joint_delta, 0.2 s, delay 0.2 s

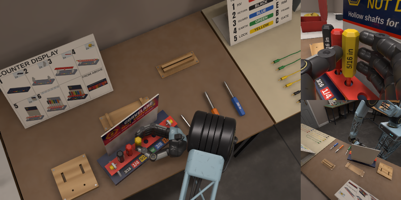R joints -5 62 -8 108 -105 -100 99, 566 249 957, -30 95 0, 95 30 0, 23, tips 0 -25 175, 30 21 178, 0 21 178, -30 21 178. Torso joints 558. Base. Camera 207 113 2275, 38 11 -92, 30 -95 1

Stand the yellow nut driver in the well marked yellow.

R501510502492501501491486t500508498i500496499m500497499r500497499 B500500500
